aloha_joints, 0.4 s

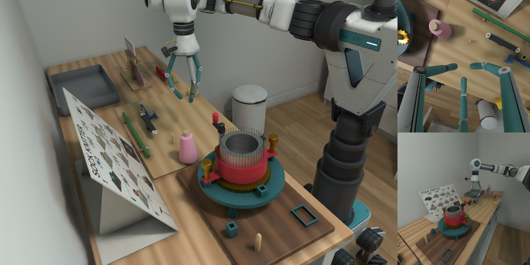R joints 111 74 -90 112 -82 99 -40, 452 -315 170, 3 2 -100, -18 -98 -3, 34, tips 0 -23 199, 20 12 199, -20 12 200. Torso joints 254. Base. Camera 863 452 648, -41 -70 -58, -85 53 -5
[1.936, 1.286, -1.573, 1.956, -1.429, 1.723, -0.704, 0.19, 0.000, -0.023, 0.199, 0.020, 0.012, 0.199, -0.020, 0.012, 0.200, 0.254, 0.000, 0.000, 0.000]

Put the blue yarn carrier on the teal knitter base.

[1.922, 1.397, -1.624, 1.740, -1.504, 1.709, -1.296, 0.19, 0.000, -0.023, 0.199, 0.020, 0.011, 0.199, -0.020, 0.012, 0.200, 0.255, 0.000, 0.000, 0.000]
